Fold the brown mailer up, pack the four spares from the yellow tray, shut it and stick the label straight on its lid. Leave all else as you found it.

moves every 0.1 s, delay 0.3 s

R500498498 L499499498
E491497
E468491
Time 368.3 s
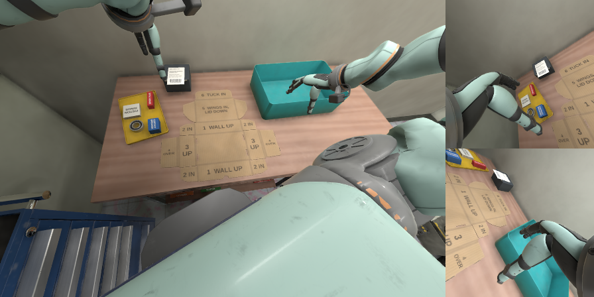C563 R567589342500600500451500587081t513490603i518589604m503590605e597490277 L464555332500600500549500413081t513510603i518411604m503410605e411521273 E471558

L500498499 E435482
E403473
E379466
E368462
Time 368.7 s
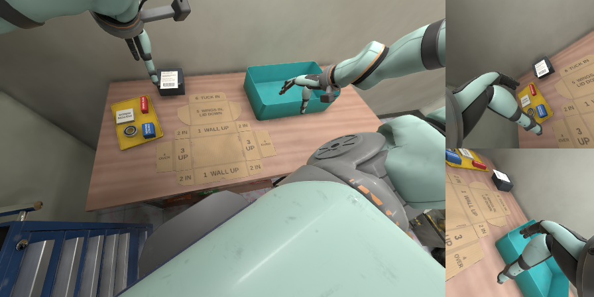C560 R548590351500600500437500578081t513490603i518589604m503590605e589491292 L447556324500600500563500422081t513510603i518411604m503410605e406522257 E461555

E371463
E389468
E418477
hold
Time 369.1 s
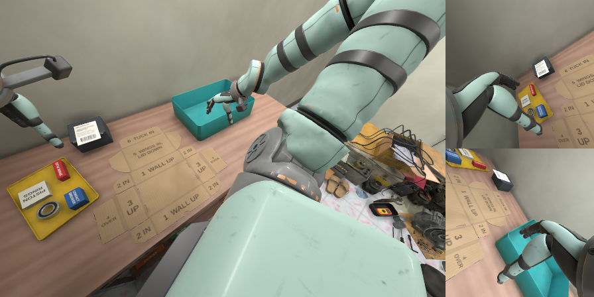C547 R478593357500600500405500533081t513490603i518589604m503590605e544494329 L407560281500600500595500467081t513510603i518411604m503410605e408525202 E429546

hold
hold
hold
hold
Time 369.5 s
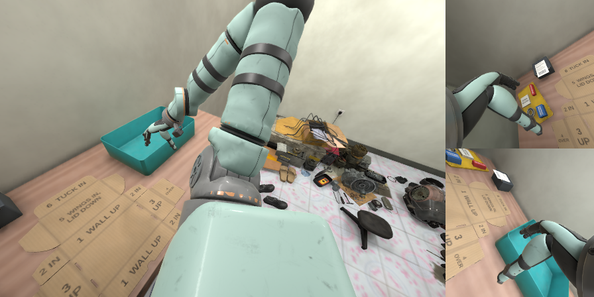C542 R452595349500600500401500512081t513490603i518589604m503590605e522496336 L399561260500600500599500488081t513510603i518411604m503410605e416527183 E417542

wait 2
B499499499
B493496495
B482491488
B471485480
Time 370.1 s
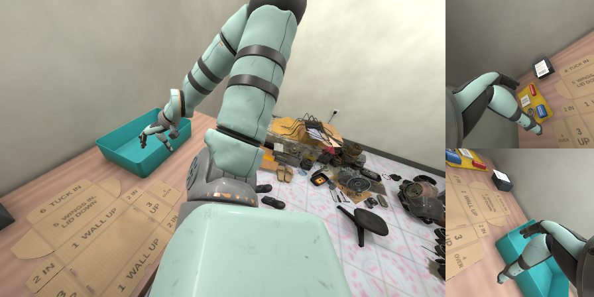C542 R451595349500600500401500511081t513490603i518589604m503590605e522496336 L399562259500600500599500489081t513510603i518411604m503410605e417527182 E416542

B462480473
B454476468
B449473464
B446472462
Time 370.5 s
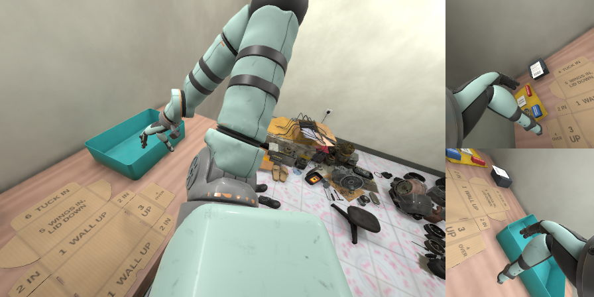C542 R453595349501600500401501511081t513490603i518589604m503590605e529496338 L400562259501600500599499489081t513510603i518411604m503410605e421526185 E416542

B445472462
R499498497 B446472462
B450474465
B456477469
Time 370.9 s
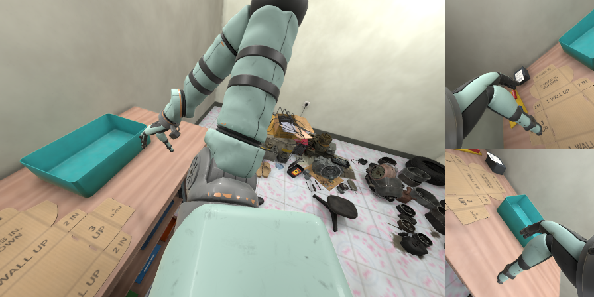C542 R452595348500600499401500511081t513490603i518589604m503590605e522496335 L399562259500600499599500489081t513510603i518411604m503410605e417527181 E416542

B464481475
B474486482
B485492489
hold
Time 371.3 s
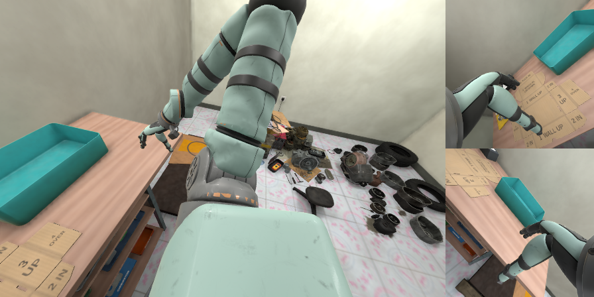C542 R451595348500600499401500511081t513490603i518589604m503590605e522496336 L398561259500600499599500489081t513510603i518411604m503410605e416527182 E416542

hold
hold
hold
hold
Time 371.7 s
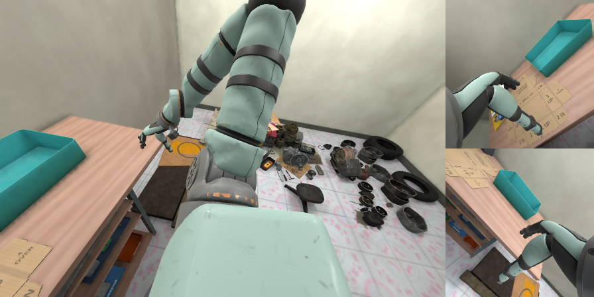C542 R451595348500600500401500511081t513490603i518589604m503590605e519496335 L398561258500600500599500489081t513510603i518411604m503410605e415527181 E416542

hold
hold
hold
hold
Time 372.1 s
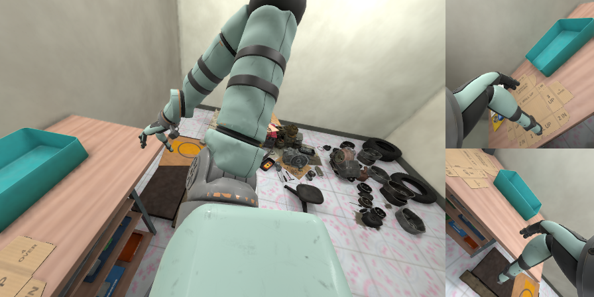C542 R451595349500600500401500511081t513490603i518589604m503590605e521496336 L399561259500600500599500489081t513510603i518411604m503410605e416527182 E416542

hold
E503499
E517500
E542501
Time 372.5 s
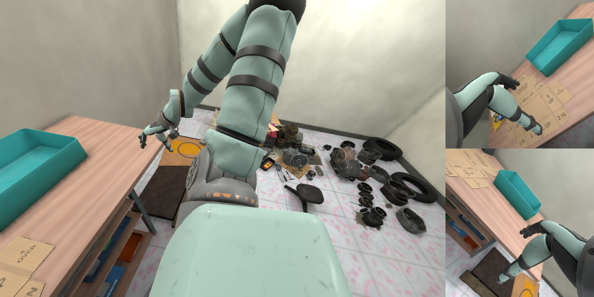C542 R451595349500600500401500511081t513490603i518589604m503590605e521496336 L399562259500600500599500489081t513510603i518411604m503410605e417527182 E416542

E572503
E602504
E627505
E646506
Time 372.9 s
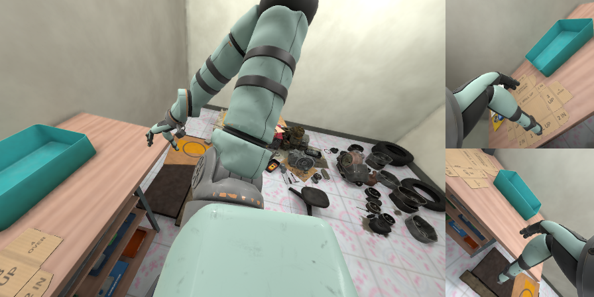C543 R464595353500600500402500521081t513490603i518589604m503590605e532496333 L402561270500600500598500479081t513510603i518411604m503410605e412527191 E422542

E656507
E658507
E652506
E638506
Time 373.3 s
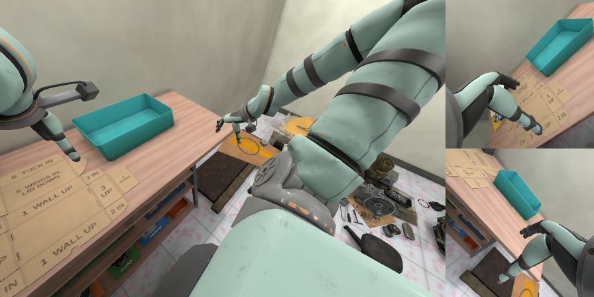C548 R535593353500600500429500570081t513490603i518589604m503590605e582494299 L438560315500600500571500430081t513510603i518411604m503410605e404525244 E454544

E615505
E587504
E555502
hold
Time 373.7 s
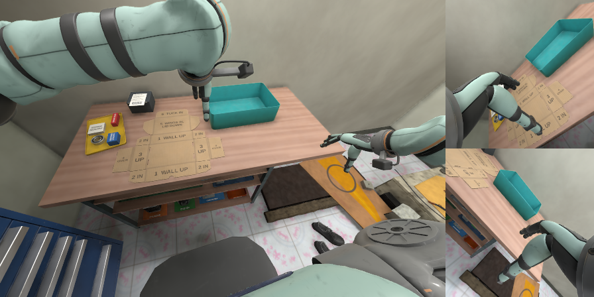C552 R606592300500600500492500600081t513490603i518589604m503590605e606493229 L508558335500600500508500400081t513510603i518411604m503410605e435524303 E495545

hold
hold
hold
hold
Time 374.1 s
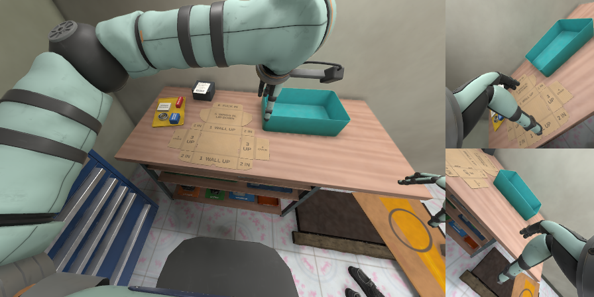C552 R617592279500600500511500599081t513490603i518589604m503590605e604493209 L527558331500600500489500401081t513510603i518411604m503410605e450523313 E506546

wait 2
L499498500500501500500
L498499505499503499500
L496499513497507497500e493521506
L492500523496511496500e489536509
